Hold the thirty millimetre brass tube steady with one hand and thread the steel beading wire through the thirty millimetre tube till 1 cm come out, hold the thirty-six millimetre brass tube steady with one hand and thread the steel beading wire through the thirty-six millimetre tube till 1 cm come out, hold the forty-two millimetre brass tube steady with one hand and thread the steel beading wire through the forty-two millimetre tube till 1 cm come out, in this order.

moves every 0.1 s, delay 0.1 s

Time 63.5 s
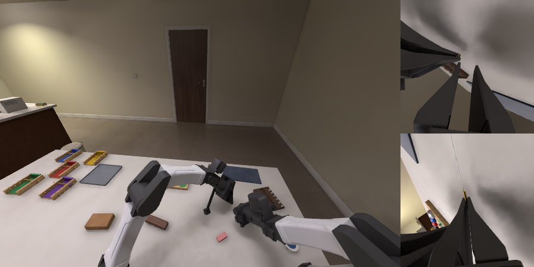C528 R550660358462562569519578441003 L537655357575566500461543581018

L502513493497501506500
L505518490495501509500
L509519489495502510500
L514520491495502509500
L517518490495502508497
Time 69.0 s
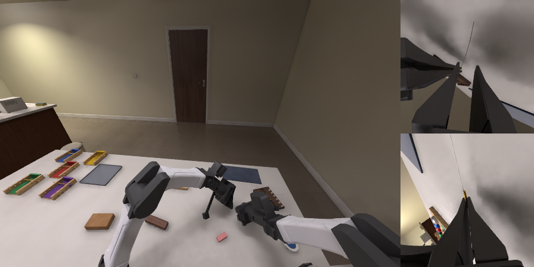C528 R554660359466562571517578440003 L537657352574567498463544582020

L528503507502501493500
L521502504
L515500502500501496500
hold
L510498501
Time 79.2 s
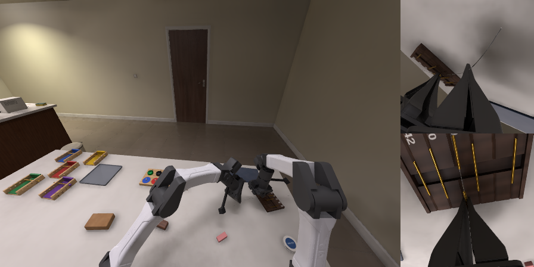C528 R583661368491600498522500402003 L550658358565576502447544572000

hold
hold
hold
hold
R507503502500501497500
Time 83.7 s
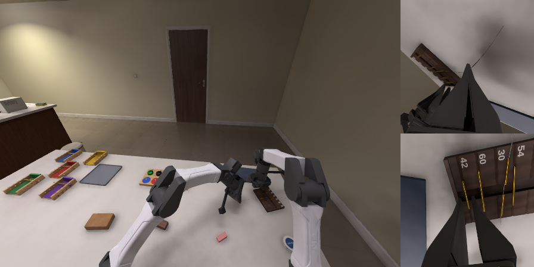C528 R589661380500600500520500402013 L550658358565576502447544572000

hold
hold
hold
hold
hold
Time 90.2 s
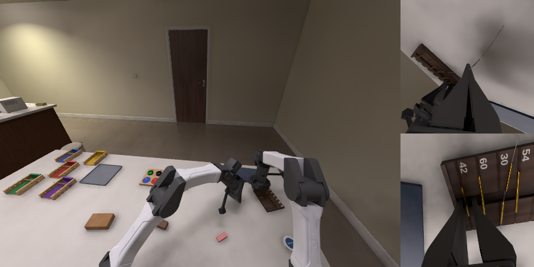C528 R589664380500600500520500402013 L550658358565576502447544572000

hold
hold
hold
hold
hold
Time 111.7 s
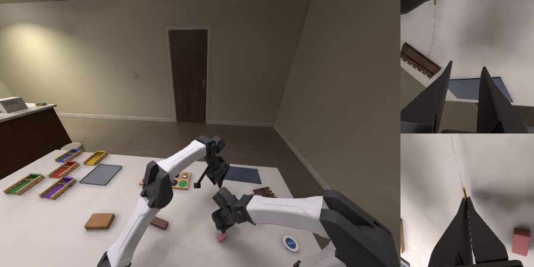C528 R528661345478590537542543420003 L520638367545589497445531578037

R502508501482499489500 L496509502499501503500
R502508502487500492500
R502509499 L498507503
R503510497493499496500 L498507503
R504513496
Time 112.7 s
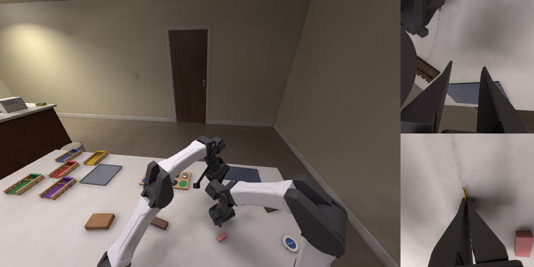C528 R528665346490598519546521413003 L519638366544590495445531578037

hold
hold
R502509498498499499510
R502508498
hold
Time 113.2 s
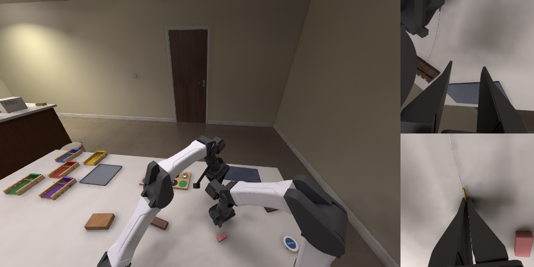C528 R528665346490598519546521413003 L519638366544590495445531578037

R504507495
R504499494497500499500
R505489494498500499500
R505481497501502500500
R506475500504504501508
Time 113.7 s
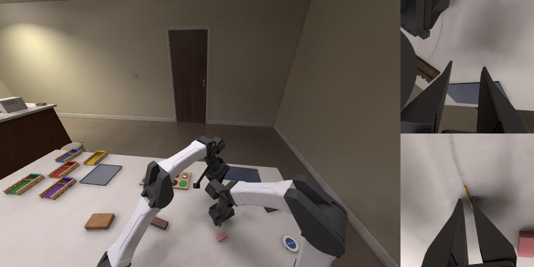C528 R528665347490597520546523414013 L519638366544590495445531578037

R507470500510505504500
R509468498516505507508
R516467492520506508500
R524468484522506508509
R523469480522505510500
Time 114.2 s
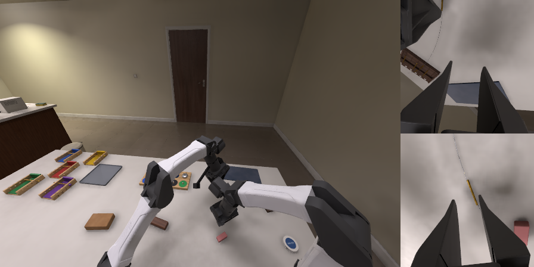C528 R531656344486594530542534415038 L519638366544590495445531578037

R520469481521504511500
R514476488517503510500
hold
R504494500
hold
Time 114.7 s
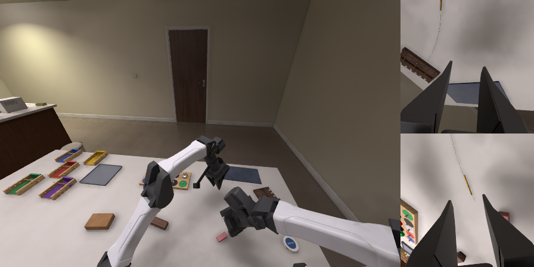C528 R537647338477585547536553423038 L519638366544590495445531578037

R501501501
hold
hold
hold
hold
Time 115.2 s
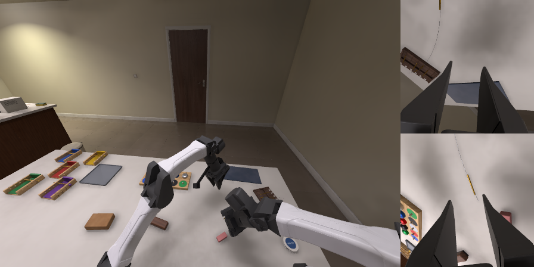C528 R537647338477584549535554423038 L519638366544590495445531578037

hold
hold
hold
hold
hold
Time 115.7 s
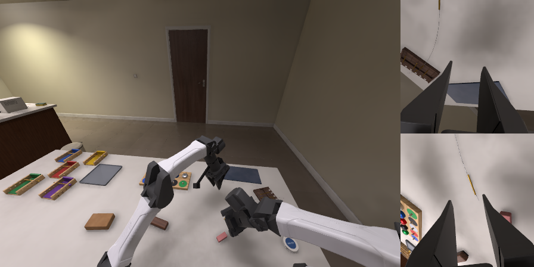C528 R537647338477584549535554423038 L519638366544590495445531578037

hold
hold
hold
hold
hold
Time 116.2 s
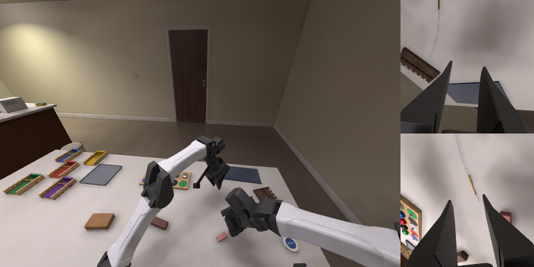C528 R538647338477584549535554423038 L519638366544590495445531578037

hold
hold
hold
hold
hold
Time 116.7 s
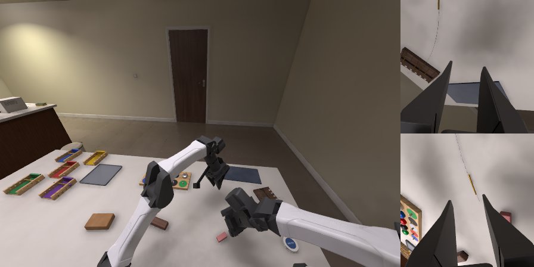C528 R538647338477584549535554423038 L519638366544590495445531578037

hold
hold
hold
hold
hold
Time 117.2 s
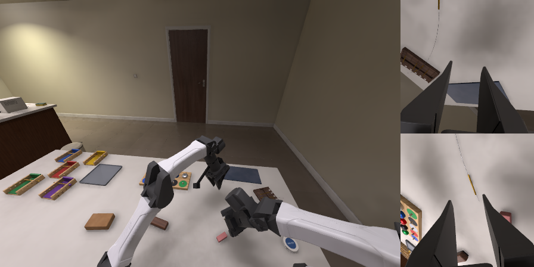C528 R538647338477584549535554423038 L519638366544590495445531578037

hold
hold
hold
hold
hold
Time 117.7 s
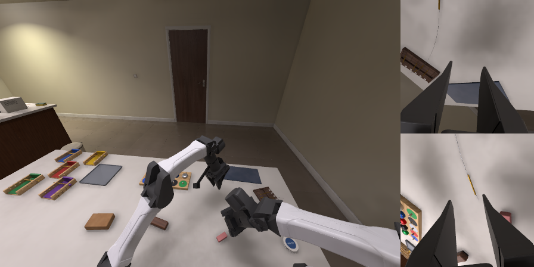C528 R538647338477584549535554423038 L519638366544590495445531578037

hold
hold
hold
hold
hold
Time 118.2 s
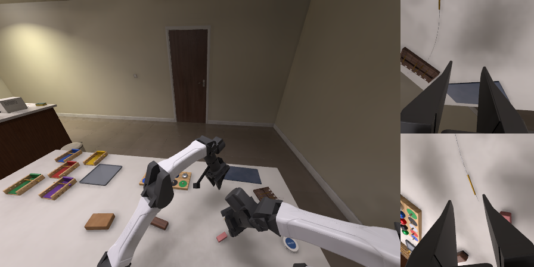C528 R538647338477584549535554423038 L519638366544590495445531578037

hold
hold
hold
hold
hold
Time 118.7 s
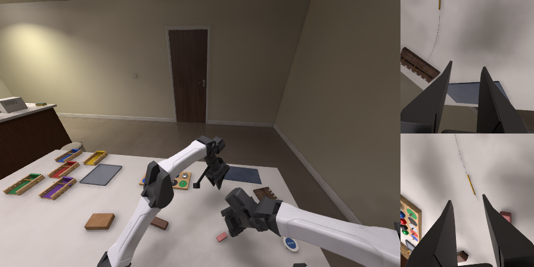C528 R538647338477584549535554423038 L519638366544590495445531578037

hold
hold
hold
hold
hold
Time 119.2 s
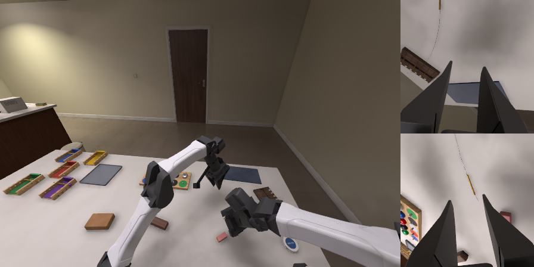C528 R538647338477584549535554423038 L519638366544590495445531578037

hold
hold
hold
hold
hold
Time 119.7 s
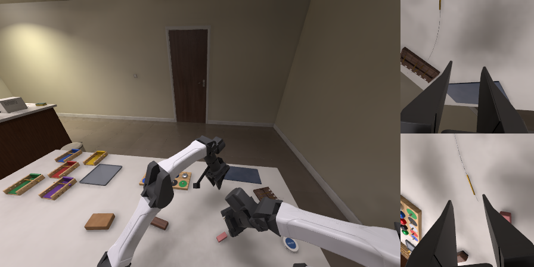C528 R538647338477584549535554423038 L519638366544590495445531578037

hold
hold
hold
hold
hold
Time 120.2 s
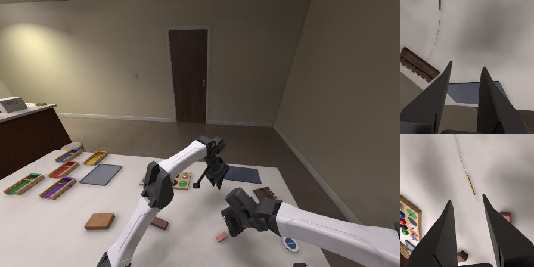C528 R538647338477584549535554423038 L519638366544590495445531578037

hold
hold
hold
hold
hold
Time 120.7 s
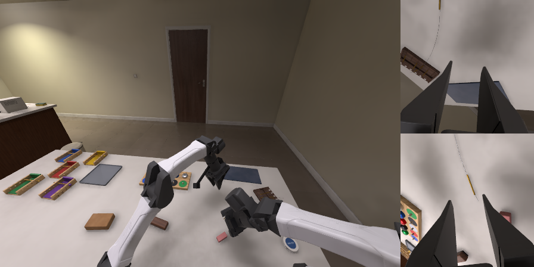C528 R538647338477584549535554423038 L519638366544590496445531578037

hold
hold
hold
hold
hold
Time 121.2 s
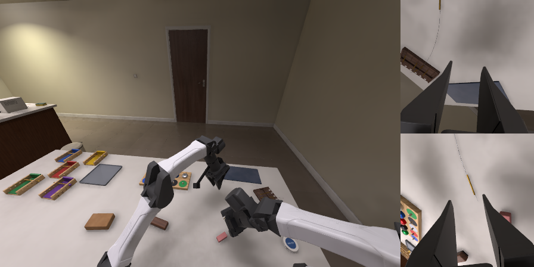C528 R538647338477584549535554423038 L519638366544590496445531578037

done
